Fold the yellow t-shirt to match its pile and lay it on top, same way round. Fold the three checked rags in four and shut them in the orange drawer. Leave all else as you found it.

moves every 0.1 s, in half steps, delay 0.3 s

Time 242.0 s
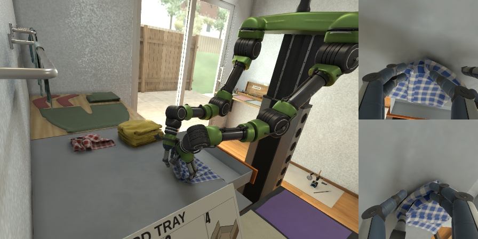C521 R502627449514598511539484591045t500468645i512530646m488530646e564572518 L518627427514598512430502571045t500532645i512469646m488469646e603560437

R472446515493498512500 L506448471490500512500
R489454521492490516500 L517454485489502514500i500501500
R511462528493480519500 L531462500488504516500
R524468534493476519500 L540470511486504515500
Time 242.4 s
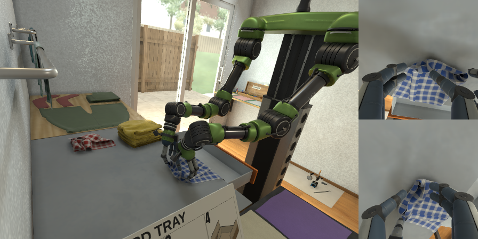C521 R497621450510599507539490591045t500468645i512530646m488531646e564573520 L518621423510599508430501571045t500532645i512469646m488469646e606562437

R530470535494474520500 L544470516486504515500
R530472535494474520500 L546472517486504515500
R530474535494472520500 L543472518487504518500
R530474535494472520500 L543474518487504518500
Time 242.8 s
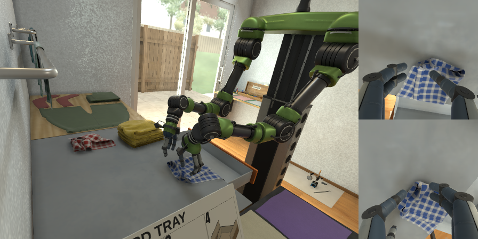C521 R498615455499600503530498595045t500468645i512530646m488531646e570576526 L522615422501600500431500572045t500532645i512470646m488469646e616569441

R529472537494474520500 L543472518485504517500
R530472535493474519500 L544472516485504517500
R530472535493474519500 L544472516486506515500
R530472535494474520500 L544474516486506515500
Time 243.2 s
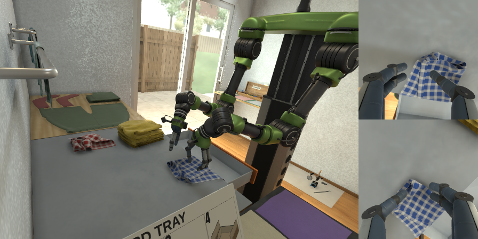C521 R503610460487599498514504599045t500468645i512530646m488531646e578580533 L529610425491599492432499574045t500532645i512470646m488469646e626575446

R529474537494474520500 L542474517486504515500
R527474536494474520500 L542474517487504518500
R527474536494472520500 L543472515487504518500
R528472534493472522500 L544472516485504517500
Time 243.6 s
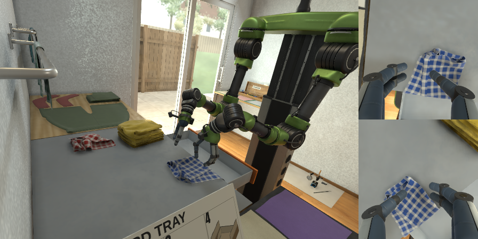C521 R507606466476597492499508600045t500468645i512530646m488531646e586582540 L536606427481597485435499576045t500532645i512470646m488469646e637579450

R529472537493474522500 L544472516485504517500
R529472537493474519500 L543474518485504517500
R529474537493474519500 L544474516485504517500
R527474536494474520500 L543474515485504517500
